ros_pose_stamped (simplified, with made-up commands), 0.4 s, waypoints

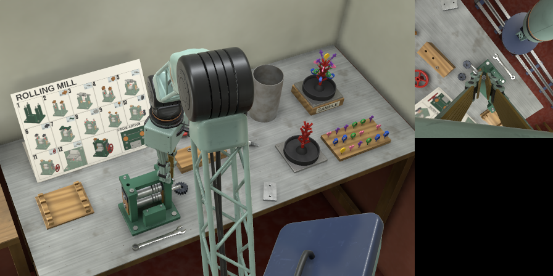R -78 -569 183, 0 0 -100, 77 64 0, 12. Base. Camera 411 469 1611, -34 -58 -74, -88 47 4
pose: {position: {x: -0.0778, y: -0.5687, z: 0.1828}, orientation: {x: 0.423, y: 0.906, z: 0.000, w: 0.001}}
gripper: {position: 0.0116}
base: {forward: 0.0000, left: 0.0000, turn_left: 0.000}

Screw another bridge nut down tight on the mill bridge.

pose: {position: {x: -0.0786, y: -0.5690, z: 0.1828}, orientation: {x: 0.687, y: 0.727, z: 0.001, w: 0.001}}
gripper: {position: 0.0219}
base: {forward: 0.0001, left: -0.0001, turn_left: 0.000}
